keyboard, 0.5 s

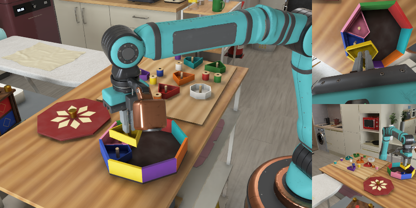R -82 467 660, 0 100 1, 84 0 54, 9. Base. Camera 579, -1 52 86, 100 2 0

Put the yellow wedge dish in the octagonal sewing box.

> d3 f9 s20 q3 x9
